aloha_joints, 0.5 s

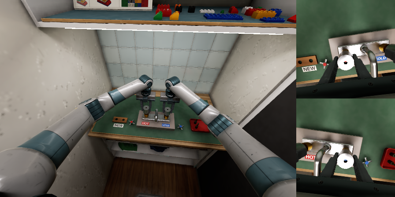R joints 55 11 -54 69 48 -99 44, 698 -85 150, 0 0 -100, -2 -100 0, 46. L joints 60 13 -66 68 57 -93 47, 700 75 150, 0 0 -100, -2 -100 0, 46. Torso joints 932. Base. Camera 140 8 821, 71 7 -70, 9 -100 0
[1.056, 0.225, -1.146, 1.182, 0.994, -1.625, 0.815, 0.36, 0.961, 0.195, -0.944, 1.202, 0.832, -1.731, 0.765, 0.36, 0.932, 0.000, 0.000, 0.000]

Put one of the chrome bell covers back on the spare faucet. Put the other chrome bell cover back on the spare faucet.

[1.043, 0.219, -1.149, 1.162, 0.982, -1.603, 0.805, 0.28, 0.950, 0.191, -0.949, 1.184, 0.820, -1.705, 0.755, 0.28, 0.932, 0.000, 0.000, 0.000]
